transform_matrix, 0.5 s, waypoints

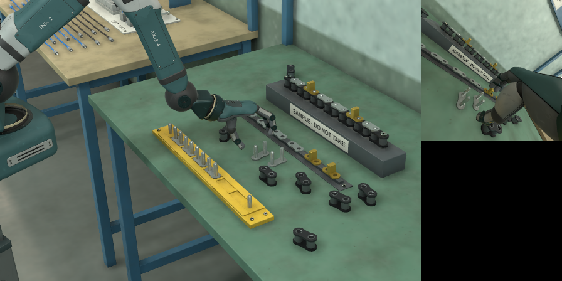R 566 -302 84, 30 -21 -93, 80 -47 37, 64, tips 15 7 124, 21 86 125, 4 86 125. Base. Camera -566 -1304 950, 60 62 -50, 70 -72 -5
matrix: 0.514 0.805 0.297 0.566 0.857 -0.468 -0.215 -0.302 -0.033 0.365 -0.930 0.084; gripper: 0.064; thumb: 0.015 0.007 0.124; index: 0.021 0.086 0.125; middle: 0.004 0.086 0.125
base: 0.000 0.000 0.000

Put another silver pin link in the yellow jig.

matrix: 0.516 0.755 0.404 0.608 0.856 -0.454 -0.245 -0.312 -0.002 0.473 -0.881 0.078; gripper: 0.063
